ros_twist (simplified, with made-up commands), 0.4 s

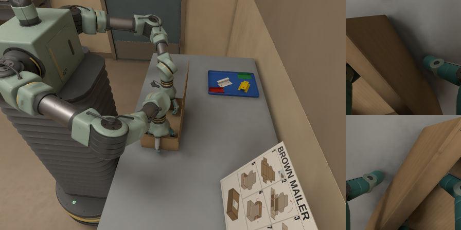R 468 -113 19, 0 -3 -100, 4 100 -3, 64, tips 0 -40 147, 35 20 147, -35 19 147. L 473 104 20, 0 -7 -100, 5 100 -7, 63, tips 0 40 147, 34 -19 147, -34 -20 146. Base. Camera 582 -693 802, -7 70 -72, 99 10 0

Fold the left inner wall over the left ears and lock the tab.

right_twist: {linear: {x: 0.000, y: 0.000, z: 0.000}, angular: {x: 0.00, y: 0.00, z: 0.00}}
right_gripper: {position: 0.065}
right_thumb: {thumb_x: 0.000, thumb_y: 0.000, thumb_z: 0.000}
right_index: {index_x: -0.002, index_y: 0.004, index_z: 0.002}
right_middle: {middle_x: 0.004, middle_y: 0.001, middle_z: 0.000}
left_twist: {linear: {x: -0.001, y: 0.029, z: 0.083}, angular: {x: 0.15, y: -0.01, z: 0.04}}
left_gripper: {position: 0.063}
left_thumb: {thumb_x: 0.000, thumb_y: 0.000, thumb_z: 0.000}
left_index: {index_x: 0.000, index_y: 0.000, index_z: 0.000}
left_middle: {middle_x: 0.000, middle_y: 0.000, middle_z: 0.000}
cmd_vel: {linear: {x: 0.000, y: 0.000}, angular: {z: 0.000}}
